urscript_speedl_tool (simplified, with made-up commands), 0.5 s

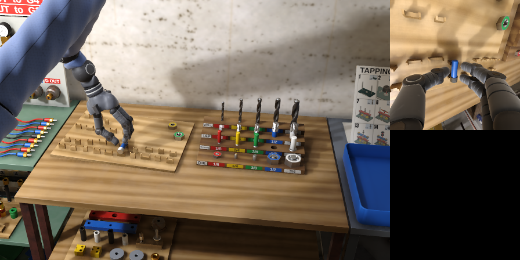R -253 904 1399, 40 91 -13, 89 -42 -19, 23, tips 0 -23 177, 15 22 178, -15 22 178. Base. Camera 967, 0 53 85, 100 -1 0

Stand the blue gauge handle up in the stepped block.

speedl(in_tool([0.001, 0.001, 0.037, 0.00, 0.00, 0.00]), a=5)
rq_move(217)
set_thumb([0.000, 0.000, 0.000])
set_index([0.000, 0.000, 0.000])
set_middle([0.000, 0.000, 0.000])
set_base([0.000, 0.000, 0.000])
